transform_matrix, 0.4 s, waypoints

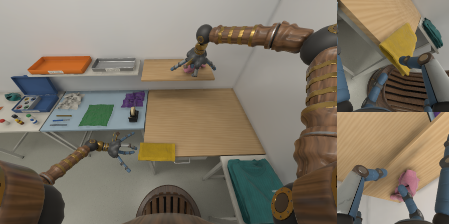R 871 -170 1222, 35 1 -94, 93 2 35, 46, tips 0 -32 179, 145 0 158, 0 33 179, -146 0 157. L 458 264 805, 6 -88 -48, 7 -47 88, 48, tips 0 34 179, 146 0 157, 0 -34 179, -146 0 157. Base. Head 0 52. Camera 112 1 1730, 61 0 -79, 0 -100 0
right matrix: -0.023 0.935 0.354 0.871 1.000 0.020 0.013 -0.170 0.005 0.354 -0.935 1.222; gripper: 0.046; thumb: 0.000 -0.032 0.179; index: 0.145 0.000 0.158; middle: 0.000 0.033 0.179; ring: -0.146 0.000 0.157
left matrix: 0.996 0.066 0.055 0.458 0.080 -0.473 -0.877 0.264 -0.031 0.878 -0.477 0.805; gripper: 0.048; thumb: 0.000 0.034 0.179; index: 0.146 0.000 0.157; middle: 0.000 -0.034 0.179; ring: -0.146 0.000 0.157
base: 0.000 0.000 0.000
head: -0.001 0.909

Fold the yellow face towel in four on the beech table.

right matrix: -0.023 0.940 0.341 0.915 1.000 0.023 0.005 -0.171 -0.003 0.341 -0.940 1.225; gripper: 0.045; thumb: 0.000 -0.032 0.180; index: 0.146 0.000 0.158; middle: 0.000 0.032 0.180; ring: -0.146 0.000 0.158
left matrix: 1.000 0.016 0.027 0.458 0.031 -0.474 -0.880 0.246 -0.001 0.880 -0.474 0.798; gripper: 0.049; thumb: 0.000 0.033 0.179; index: 0.146 0.000 0.158; ring: -0.145 0.000 0.158
head: 0.000 0.909
